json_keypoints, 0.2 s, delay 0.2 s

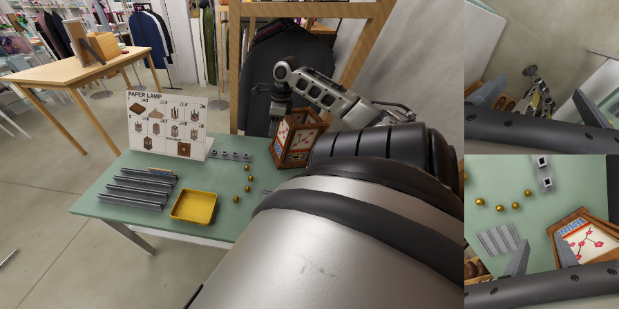R 286 -531 226, 1 0 -100, 43 -90 0, 42. L 240 400 331, 0 0 -100, 79 -62 0, 110. Base. Head -50 45. Camera 92 -62 574, 46 -54 -71, -77 -64 0
{"right": {"points": [285.5, -531.1, 345.8, 272.8, -502.9, 225.7, 299.5, -558.6, 225.8]}, "left": {"points": [239.7, 400.2, 451.0, 290.6, 359.9, 331.0, 188.5, 440.3, 331.0]}, "base": [0.0, 0.0, 0.000], "head": [-0.872, 0.784]}

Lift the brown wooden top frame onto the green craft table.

{"right": {"points": [225.8, -594.8, 397.2, 206.0, -570.8, 277.2, 245.7, -618.1, 277.1]}, "left": {"points": [239.8, 400.3, 451.3, 290.8, 359.9, 331.3, 188.6, 440.3, 331.3]}, "head": [-0.869, 0.784]}
